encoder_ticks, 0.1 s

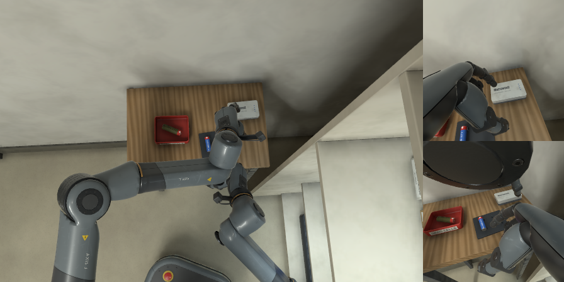R joints 32 26 -45 114 22 -68 88, 563 65 63, 1 65 -76, 99 -12 -9, 47, tips 17 3 124, 27 89 125, 6 44 75, -13 40 66. L joints 102 42 -111 90 63 -55 133, 720 49 96, 21 -31 -93, -77 -64 4, 44, tips 17 -5 123, 27 -88 125, 6 -43 75, -13 -40 66. Torso joints 577. Base. Camera 384 31 1176, 23 7 -97, 35 -94 2
2410,2349,1534,3341,2296,1280,3046,47,17,3,124,27,89,125,6,44,75,-13,40,66,3213,2522,785,3073,2763,1420,3561,44,17,-5,123,27,-88,125,6,-43,75,-13,-40,66,577,0,0,2048

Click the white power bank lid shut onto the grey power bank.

2410,2348,1534,3338,2295,1281,3046,47,16,3,124,28,89,125,6,44,74,-13,40,66,3237,2554,788,3142,2765,1394,3581,45,17,-4,124,27,-88,125,6,-43,75,-13,-40,66,578,0,0,2048
